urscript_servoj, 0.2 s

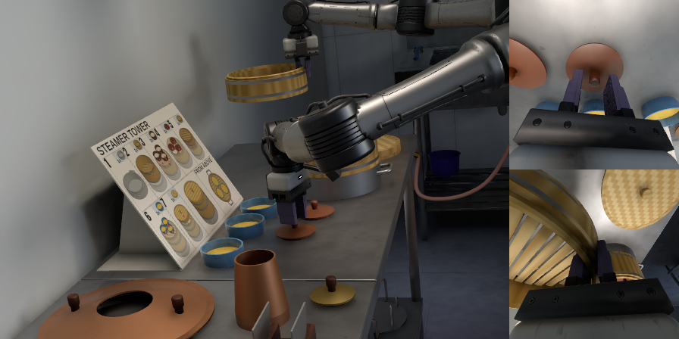R joints 86 38 -72 50 77 -100 -101, 674 -418 254, 0 0 -100, -93 -36 0, 13. L joints 71 35 -90 92 73 -80 49, 537 163 45, 0 0 -100, 18 98 0, 33. Torso joints 293. Base. Camera 26 1503 557, 39 -88 -27, -92 -36 -13
servoj([1.5005, 0.6684, -1.2567, 0.8681, 1.3516, -1.7409, -1.7664]) # right
rq_move(220) # right
servoj([1.2334, 0.6046, -1.5688, 1.6116, 1.2813, -1.3940, 0.8493]) # left
rq_move(166) # left
set_torso([0.293])
set_base([0.000, 0.000, 0.0000])

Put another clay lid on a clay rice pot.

servoj([1.5002, 0.6714, -1.2535, 0.8730, 1.3523, -1.7343, -1.7646]) # right
rq_move(255) # right
servoj([1.2154, 0.5987, -1.5731, 1.5953, 1.2653, -1.3763, 0.8434]) # left
set_base([0.000, 0.000, -0.0005])
